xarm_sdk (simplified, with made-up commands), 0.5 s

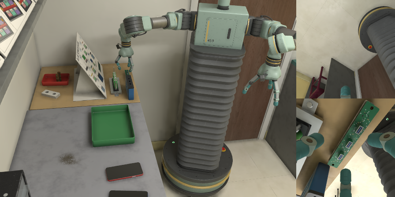R 95 -548 82, 1 0 -100, -35 94 0, 66, tips 0 -41 146, 36 21 147, -35 21 147. L 533 198 259, 0 0 -100, 0 -100 0, 142, tips 0 82 147, 71 -41 147, -71 -41 147. Base. Camera 1713 -145 929, -83 -13 -54, -18 98 3
right.set_servo_cartesian([95.4, -548.1, 82.2, -179.8, 0.4, -159.5])
right.set_gripper_position(397)
right.move_thumb(0.0, -41.1, 146.5)
right.move_index(35.8, 21.0, 146.9)
right.move_middle(-35.4, 20.6, 146.7)
left.set_servo_cartesian([533.0, 198.1, 258.5, -180.0, 0.1, 0.1])
left.set_gripper_position(850)
left.move_thumb(0.0, 82.0, 146.6)
left.move_index(71.1, -41.1, 146.5)
left.move_middle(-71.1, -41.1, 146.5)
base.move(0.0, 0.0, 0.0)

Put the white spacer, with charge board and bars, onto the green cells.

right.set_servo_cartesian([92.7, -546.6, 61.2, -179.9, 0.2, -159.7])
right.set_gripper_position(398)
right.move_thumb(0.0, -41.0, 146.4)
right.move_index(35.8, 20.5, 146.8)
right.move_middle(-35.5, 20.6, 146.5)
left.set_servo_cartesian([533.7, 198.2, 258.2, -180.0, 0.1, 0.0])
base.move(0.0, 0.1, 0.0)
